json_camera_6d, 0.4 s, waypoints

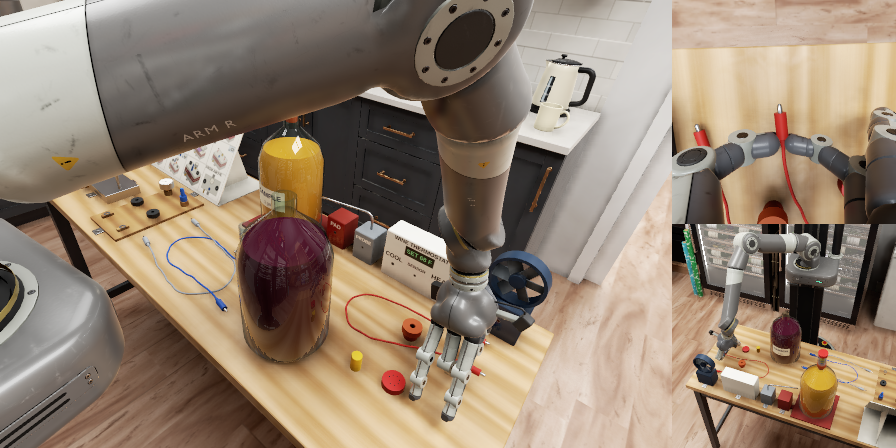R 230 256 676, 9 92 39, -71 33 -62, 5, tips 0 -17 158, 30 104 173, 0 11 160, -30 105 171. Base. Camera 610, 6 -83 -56
{"arm": {"position": [0.230, 0.256, 0.676], "rotation": [0.699, 0.222, -0.680, -0.710, 0.330, -0.622], "gripper": 0.005, "thumb": [0.000, -0.017, 0.158], "index": [0.030, 0.104, 0.173], "middle": [0.000, 0.011, 0.160], "ring": [-0.030, 0.105, 0.171]}, "base": [0.000, 0.000, 0.000]}

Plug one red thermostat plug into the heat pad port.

{"arm": {"position": [0.231, 0.239, 0.665], "rotation": [0.699, 0.222, -0.680, -0.710, 0.329, -0.623], "gripper": 0.000, "thumb": [0.000, -0.014, 0.156], "index": [0.030, 0.111, 0.168], "middle": [0.000, 0.006, 0.158], "ring": [-0.030, 0.101, 0.173]}, "base": [0.000, 0.000, 0.000]}
